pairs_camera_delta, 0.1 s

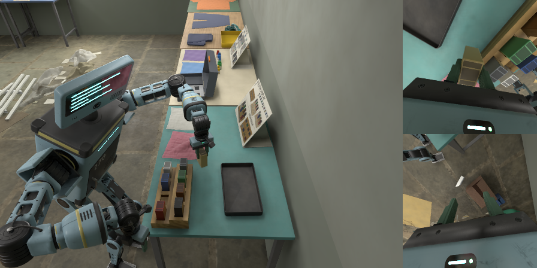R -242 414 1021, 0 76 65, 93 24 -27, 60. L 4 109 1417, 3 76 64, -93 26 -27, 37. Base. Camera 1975, -2 -77 -64

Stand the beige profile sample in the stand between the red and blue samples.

R: position x=+0 y=+0 z=+0 | L: position x=-29 y=-9 z=-41 rotation rx=+0.1 ry=+2.7 rz=+2.2 grip=-10 | base forward=+0 left=+0 turn_left=+0.0
